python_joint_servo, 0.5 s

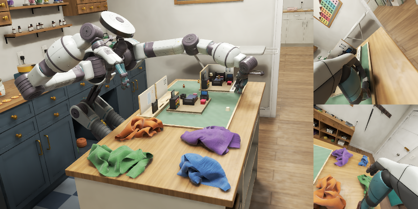R joints 132 99 -60 116 -97 92 -145, 523 -605 300, 1 1 -100, 93 -36 1, 119, tips 21 -14 152, 30 130 154, 6 130 155. L joints 136 10 -127 41 105 -112 128, 902 227 14, -25 -6 -97, 36 -93 -3, 3, tips 24 -40 134, 27 -74 136, 9 -54 93. Torso joints 276. Base. Camera 1311 -1731 670, -44 83 -34, 90 44 -7
right.servo_j([2.309, 1.734, -1.044, 2.031, -1.694, 1.614, -2.524])
right.gripper.move(0.119)
right.move_thumb(0.021, -0.014, 0.152)
right.move_index(0.030, 0.130, 0.154)
right.move_middle(0.006, 0.130, 0.155)
left.servo_j([2.376, 0.181, -2.221, 0.723, 1.830, -1.958, 2.241])
left.gripper.move(0.003)
left.move_thumb(0.024, -0.040, 0.134)
left.move_index(0.027, -0.074, 0.136)
left.move_middle(0.009, -0.054, 0.093)
torso.move(0.276)
base.move(0.000, 0.000, 0.000)

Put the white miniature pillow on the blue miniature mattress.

right.servo_j([2.309, 1.735, -1.043, 2.032, -1.693, 1.614, -2.525])
left.servo_j([2.395, 0.189, -2.211, 0.746, 1.831, -1.972, 2.249])
left.gripper.move(0.000)
left.move_thumb(0.024, -0.044, 0.132)
left.move_index(0.027, -0.070, 0.134)
left.move_middle(0.009, -0.054, 0.086)
